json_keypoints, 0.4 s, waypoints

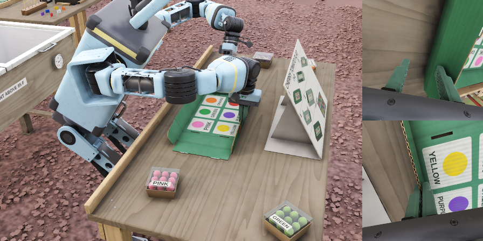R 561 -122 849, -3 0 -100, -99 11 3, 2. L 457 208 883, -6 -46 -88, -10 -88 47, 46. Base. Camera 644 -1392 1636, -21 82 -53, 97 22 -4
{"right": {"points": [564.7, -123.0, 968.8, 572.0, -123.6, 848.5, 549.8, -121.2, 849.2]}, "left": {"points": [464.2, 263.3, 988.8, 454.1, 178.5, 898.2, 460.4, 236.9, 867.2]}, "base": [0.0, 0.0, 0.000]}

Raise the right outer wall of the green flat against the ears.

{"right": {"points": [564.6, -124.2, 960.8, 571.8, -124.9, 840.6, 551.9, -122.7, 841.1]}, "left": {"points": [456.4, 191.2, 981.1, 447.3, 112.0, 885.4, 453.8, 172.4, 858.1]}, "base": [0.0, 0.1, 0.000]}
